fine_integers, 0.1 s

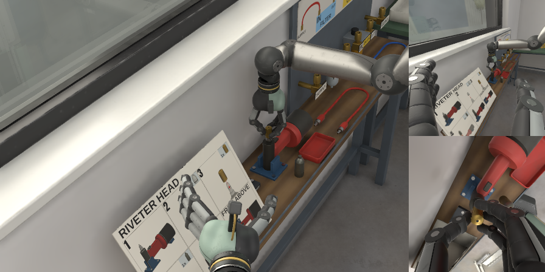R 600 -254 156, 1 1 -100, -90 -43 -1, 14, tips 0 -15 144, 23 5 143, 0 16 147, -23 6 144. L 465 334 484, 41 -91 -7, -90 -39 -21, 126, tips 0 76 145, 23 -74 147, 0 -74 147, -23 -74 147. Base. Camera 191 906 1127, 37 -69 -62, -91 -42 -8
60022,-25416,15584,-26546,16659,-28,1399,0,-1531,14438,2303,550,14335,0,1639,14712,-2303,581,14360,46470,33439,48380,15034,-12165,16119,12610,0,7575,14486,2303,-7410,14652,0,-7410,14652,-2303,-7410,14652,0,0,0

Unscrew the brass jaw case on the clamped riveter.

59942,-25691,15579,-26262,17129,-26,1459,0,-1631,14438,2303,709,14389,0,1739,14712,-2303,741,14414,46470,33419,48395,15035,-12184,16123,12610,0,7576,14485,2303,-7410,14652,0,-7410,14652,-2303,-7410,14652,2,4,0
